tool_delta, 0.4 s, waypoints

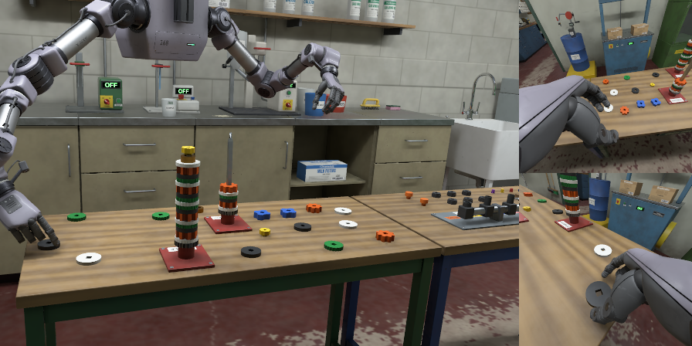R -505 468 1112, 28 89 35, 71 5 -70, 40, tips 15 8 124, 24 84 126, 5 44 74, -11 40 66, -27 38 59. L 228 171 1720, -41 89 -21, -55 -5 83, 45, tips 15 -17 124, 23 -77 125, 5 -77 125, -11 -40 66, -27 -38 59. Base. Camera 493, 1 24 97, 100 -6 0

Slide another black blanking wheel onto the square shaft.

R496502513500500500492t500505500i499492500m500500499r500501499l500500500 L500500500t500500500i500500500r500500500l500500500 B500500500
